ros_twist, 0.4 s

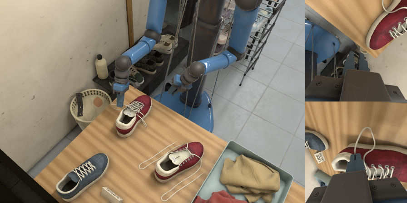R 579 -134 922, 46 18 -87, -85 -19 -49, 2. L 359 46 921, 19 -43 -88, 47 -75 47, 13. Base. Camera 1162 424 2039, -50 -31 -81, -55 84 2

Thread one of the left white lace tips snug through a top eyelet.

right_twist: {linear: {x: 0.000, y: -0.002, z: -0.012}, angular: {x: 0.27, y: 0.01, z: 0.07}}
right_gripper: {position: 0.000}
left_twist: {linear: {x: 0.000, y: 0.000, z: 0.000}, angular: {x: 0.00, y: 0.00, z: 0.00}}
left_gripper: {position: 0.013}
cmd_vel: {linear: {x: 0.000, y: 0.000}, angular: {z: 0.000}}
